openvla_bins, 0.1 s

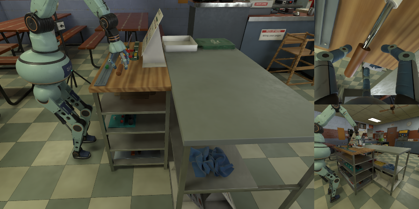R -211 -240 1088, 18 81 56, 98 -17 -8, 79, tips 0 -48 147, 41 24 147, -41 24 147. Base. Camera 1332, 0 -83 -56

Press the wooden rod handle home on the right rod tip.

131 125 133 128 128 128 143 128 128 128 128 128 128 128 128 128 128 128 128
